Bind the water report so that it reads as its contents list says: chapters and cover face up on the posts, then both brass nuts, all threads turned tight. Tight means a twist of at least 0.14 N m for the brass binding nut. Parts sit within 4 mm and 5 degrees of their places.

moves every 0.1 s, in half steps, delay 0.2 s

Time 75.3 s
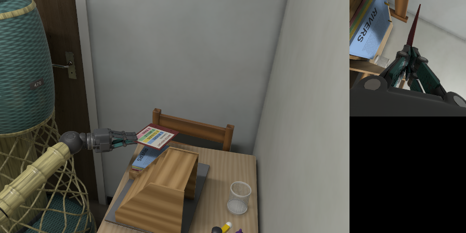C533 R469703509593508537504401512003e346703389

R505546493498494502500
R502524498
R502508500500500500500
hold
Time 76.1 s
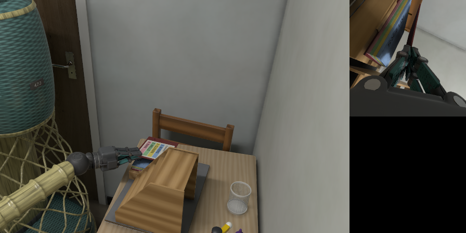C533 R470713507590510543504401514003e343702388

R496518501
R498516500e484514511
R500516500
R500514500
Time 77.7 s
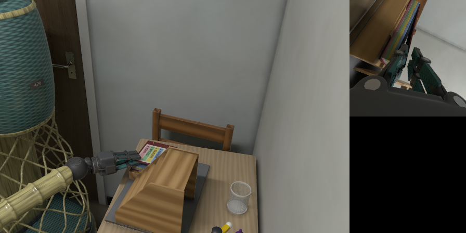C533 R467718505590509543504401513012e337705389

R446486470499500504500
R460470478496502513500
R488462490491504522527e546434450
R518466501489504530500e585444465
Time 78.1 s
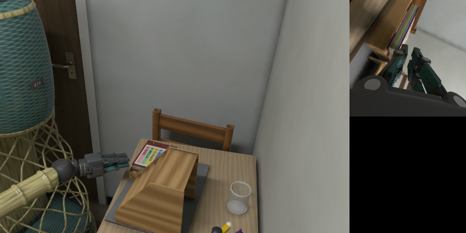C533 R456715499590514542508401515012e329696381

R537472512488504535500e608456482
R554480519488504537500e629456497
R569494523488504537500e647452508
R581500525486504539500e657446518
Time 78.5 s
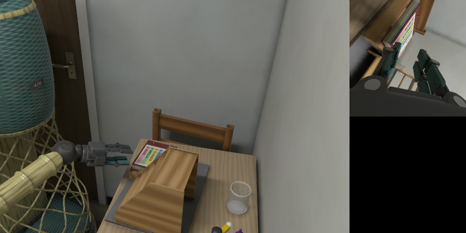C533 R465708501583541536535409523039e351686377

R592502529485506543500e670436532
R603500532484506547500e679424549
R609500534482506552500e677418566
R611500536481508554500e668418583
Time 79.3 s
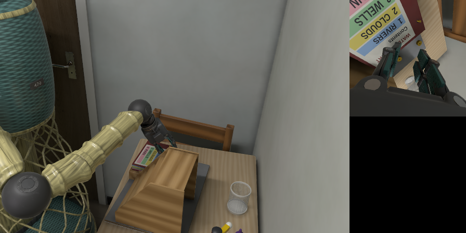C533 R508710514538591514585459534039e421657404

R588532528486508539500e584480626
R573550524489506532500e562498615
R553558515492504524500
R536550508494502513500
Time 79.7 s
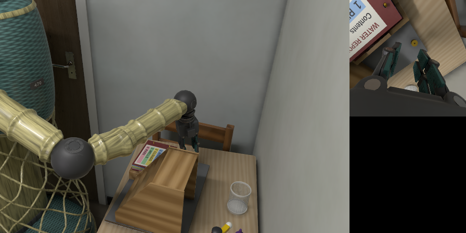C533 R528717521508600503594492533039e440652431

R519532503495502507500
R506514499
R502504498500500498500
R500502498
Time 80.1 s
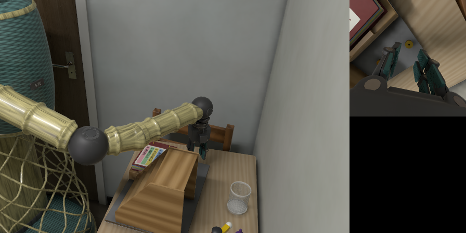C533 R533724522499600500595501532039e444653442

hold
R499508504
R495520509
R492532513
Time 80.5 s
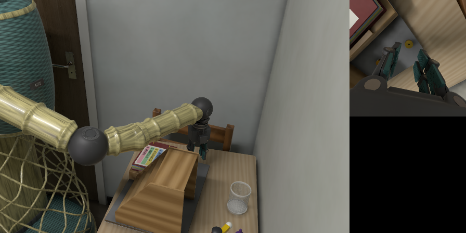C533 R533725522500600500595500532039e443653442

R492538515
R492536515
R495528509
R499520504
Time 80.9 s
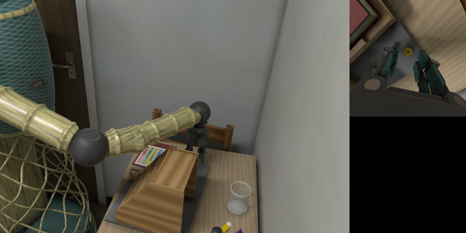C533 R531733526500600500595500532039e443657444

R498518502
R498514500
hold
hold
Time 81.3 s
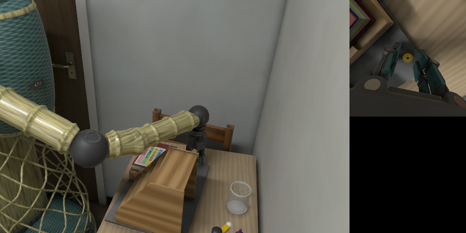C533 R531736526500600500595500532039e443659445

R500500502500500500461
hold
hold
R498500500
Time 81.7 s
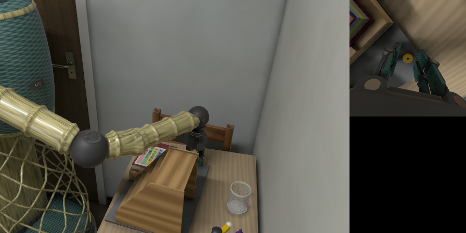C533 R531736526500600500595500532025e443659446

hold
hold
R500500500
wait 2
R500482500500478500500e502494498
R500460500500452500500e505478491
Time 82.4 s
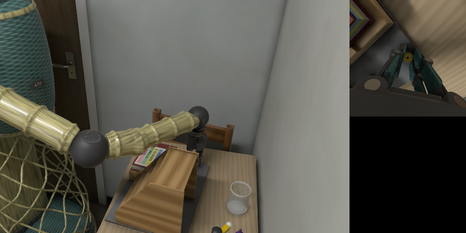C533 R531736526500600500595500532019e443659445

R500434500500424500500e510456486
R496418501500404500500e513442482
R487412506498396500500e511440480
R473418511498396500500e506446477
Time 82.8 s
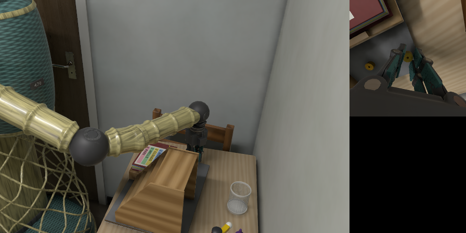C533 R531723526501600500565499576019e444650442

R447444521498396502500e500460474
R426474531500394502500e495476472
R420496534500394502500e494486477
R426506531498398502500e495490485
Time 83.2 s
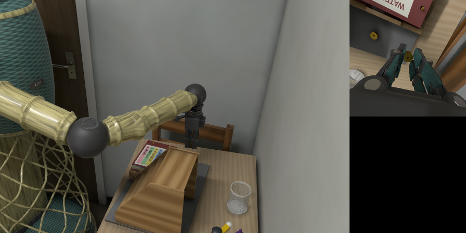C533 R520711530501600500490500600019e444642436

R443514524498418502500e496496490
R464518516500440502500e497502494
R483512507500468502500
hold
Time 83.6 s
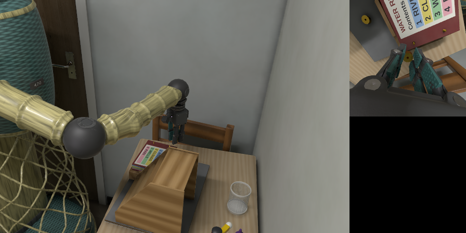C533 R507713536501600500433501574019e444640434

hold
hold
R490504491
R481510483
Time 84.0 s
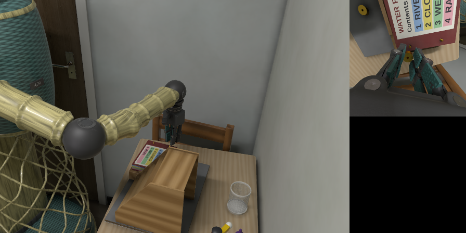C533 R507714536500600500430500572019e444640434

R483512485
R493512493
R500514498
R500516500
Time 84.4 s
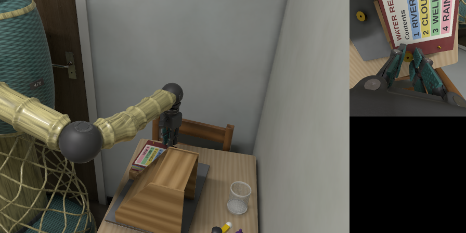C533 R504717533500600500430500572019e442641430

hold
R500504500
hold
hold
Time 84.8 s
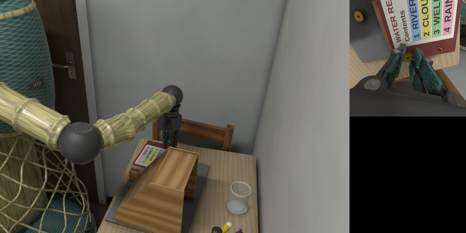C533 R504718533500600500430500572019e442642431

R500504500500522500500
R500504500500550500500e496518501
R500504500500576500500
R500504500500594500500e492530499
R500504500500602500500
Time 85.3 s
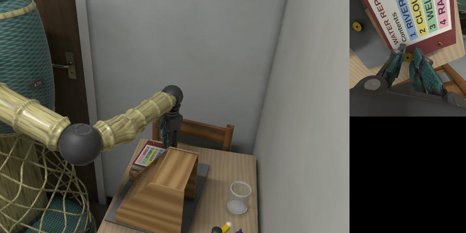C533 R504718533500600500458500591019e441644431

R500504500502604498500
R500504500502606498500e489532498
R500504500500606500500
R500504502500604500500e491536506
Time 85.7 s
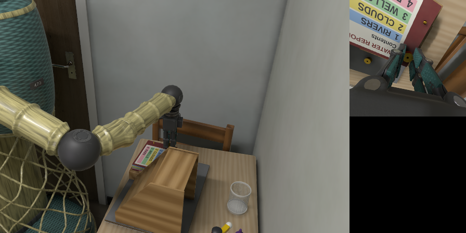C533 R504718533501600500534500594019e440650431

R500504502502606500500
R500504502502606500500e488538504
R500504500502606500500
R500504502502604500500e487540506
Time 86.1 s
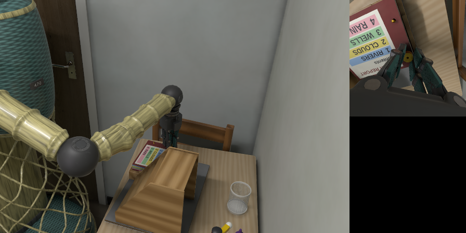C533 R504718533500600499591500541019e438657432

R500504502502604500500
R500504502500606500500e486542511
R500504502500606500500
R500504502502606498500e484546513
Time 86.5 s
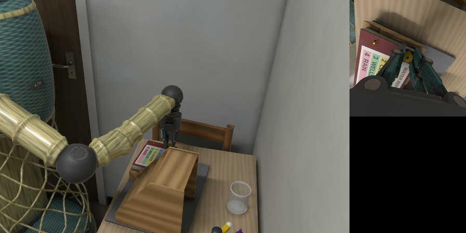C533 R504718533500600499589500455019e436665434

R500504502502604498500
R500504502502606500500e483548517
R500504502500608500500
R500504502500610500500e480552524
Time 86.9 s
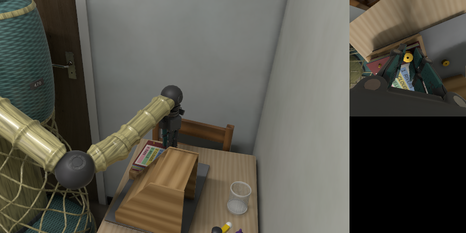C533 R504718533500600500540500408019e432674437

R500504502502610500500
R498504502502610500500e477554530
R498504502500610500500
R498504502500610500500e474556539
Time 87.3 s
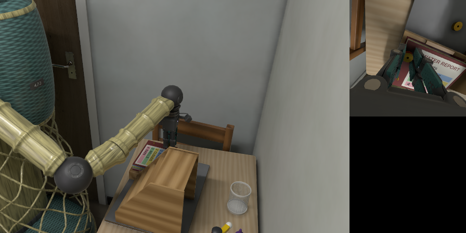C533 R504718533500600500459500409019e428685442

R500504502500610500500
R500504502500612498500
R500504500502612498500e470554550
R498504500502604500500
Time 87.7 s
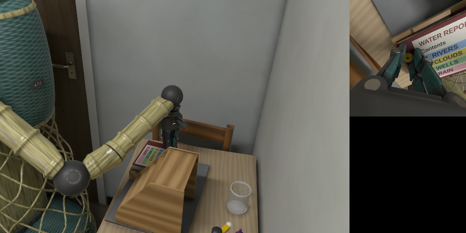C533 R504718533500600499402500479019e423695451

R498504502500582500500e490518516
R498504502500558500500e504492489
R500504500500530500500
hold
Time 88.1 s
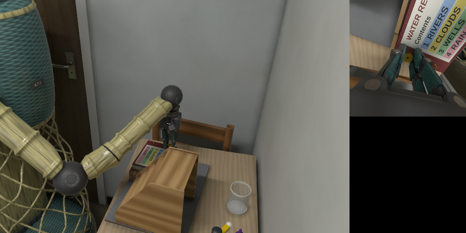C533 R504718533500600500405500532019e421700455

hold
R500502500500478500512e516468465
R500500500500454500500e535432433
R500498500500436500500e538424435
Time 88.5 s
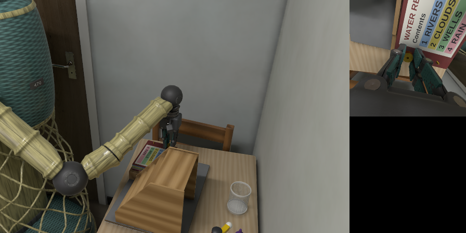C533 R504718533500600500404500528021e422697452

R500496500500422500500
R500496500500412502500
R500496500500404502500
R500498498500398500500e516454473
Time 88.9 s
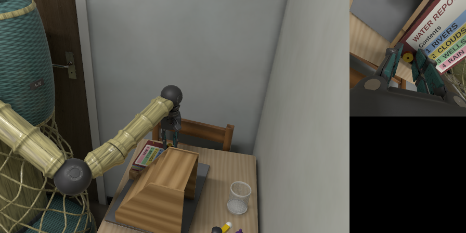C533 R504718533500600499404500471031e429683442

R500498498500396500500
R500498500500398502500
R500498502500398502500e515460483
R500500500500396500500
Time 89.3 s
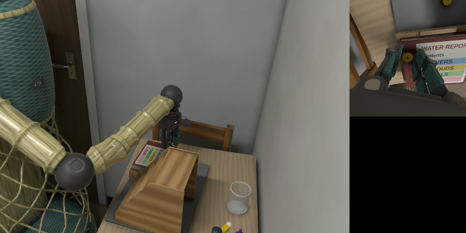C533 R504718533500600499452500412031e433673436

R500500500500396500500e512464486
R500498500500396502500
R500498500500396502500
R500498500500396500500e511466492
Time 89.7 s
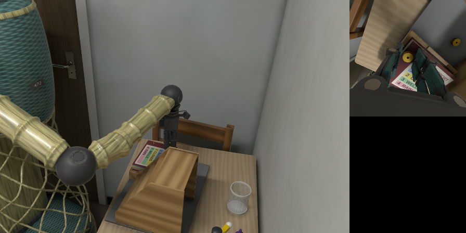C533 R504718533500600499539499408031e436664433

R500498500500398500500
R500498500500398500500
R500500500500396502500e507472495
R500500500500396502500
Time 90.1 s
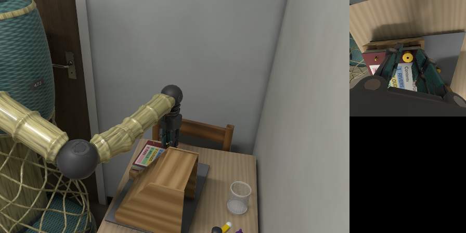C533 R504717533501600500593499463031e438656431

R500500500500396500500
R500496500500396500500e508470497
R498498500500398500500
R500498500500398500500
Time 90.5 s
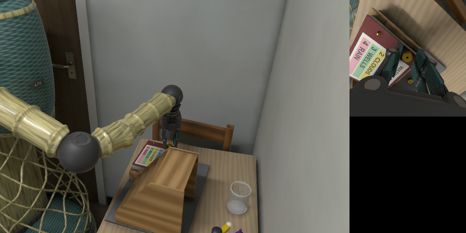C533 R504717533500600500595500531031e440649431

R500500500498396500500e506476499
R500500502500396500500
R500500500500396500500
R500498500500396500500e507480503
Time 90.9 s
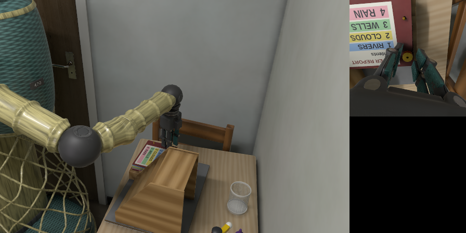C533 R504718533501600500536500593031e441644430

R500498500498396500500
R500500500498408500500
R500498500500430500500e502490500
R500500500500456500500
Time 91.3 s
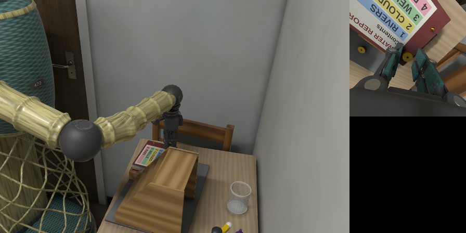C533 R504717533501600500465501594031e443638431

R500500500500480500500
hold
hold
hold
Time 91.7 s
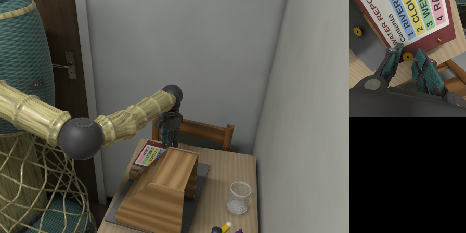C533 R504717533501600500452500588031e443638431

R500500500500524500469
R500500500500550500500
R500500500500574500500e496516499
R500500500500592500500
R500500502502600500500e493524497
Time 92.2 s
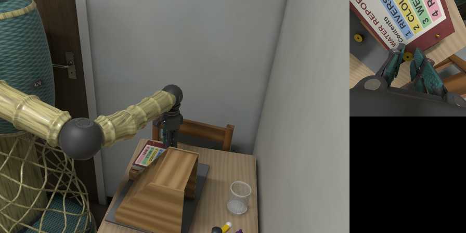C533 R504717533500600500476501597019e442640431

R498500502502602500500
R498500502502602500500e494524499
R500500500502602500500
R500500500502602500500e492530499
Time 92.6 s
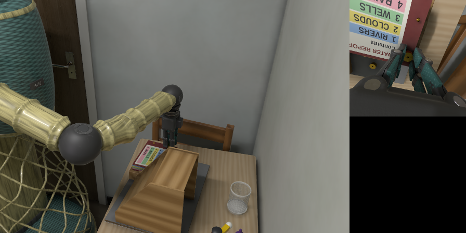C533 R504717533500600500550500587018e441644431

R500500502502602500500
R500500502500602500500e492528501
R498500502500602500500
R498500502502602500500e490532502
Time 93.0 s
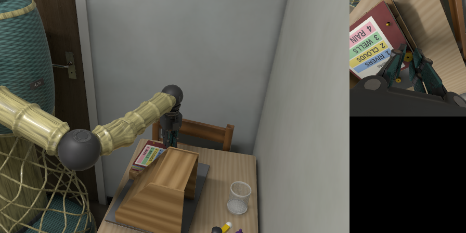C533 R504717533500600500599500517018e440650431

R498500500502602500500
R500500500500602498500e491534506
R500500502500600500500
R500500502500602500500e489536508
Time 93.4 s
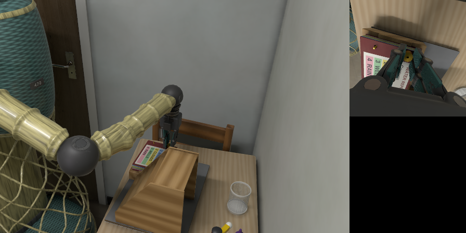C533 R504717533500600500587500451018e438657432

R500500502500602498500
R498500500502602498500e487540508
R498500500502604500500
R500500500502606500500e486542513
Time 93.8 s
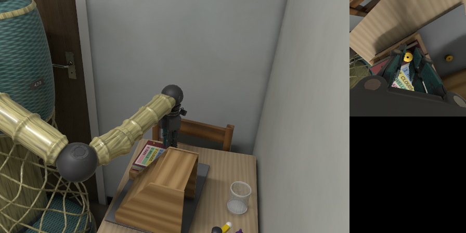C533 R504717533500600500519500402018e436665433

R500500502500608500500
R500500502500606500500e485546519
R500500502500608500500
R498500502500608498500e482548523
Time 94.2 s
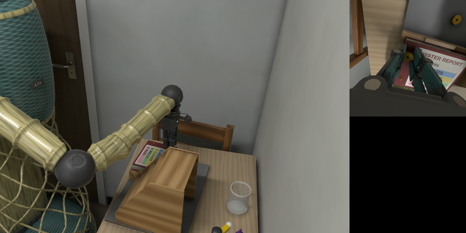C533 R504717533500600500442500419018e433674437

R498500502500606498500
R498500502502606500500
R500500500502608500500e477552532
R500500500500600500500
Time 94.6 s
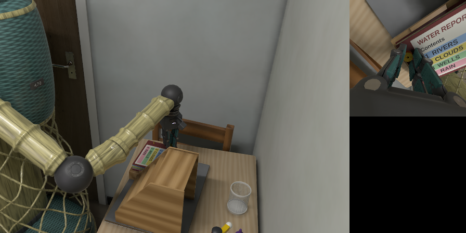C533 R504717533500600500401500487018e429684442

R498500502500580500500
R498500502500556498500
R500500502500526498500
hold
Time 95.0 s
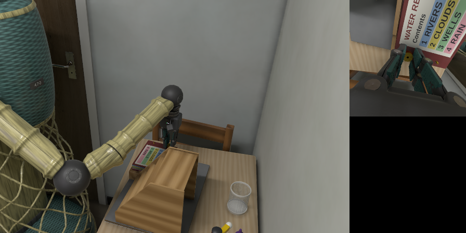C533 R504717533500600500412500547018e425692448

R500500500500500500500
hold
R500500500500494500513
R500500500500472500500
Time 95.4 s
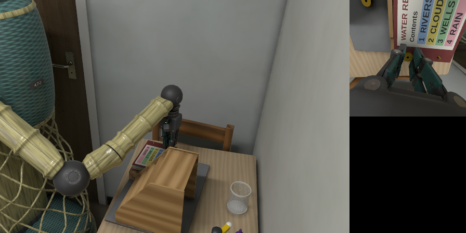C533 R504717533500600500413500549018e425693448

R500500500500446500500
R500500500500420500500e516466475
R500500500500402500500
R500500502500394500500
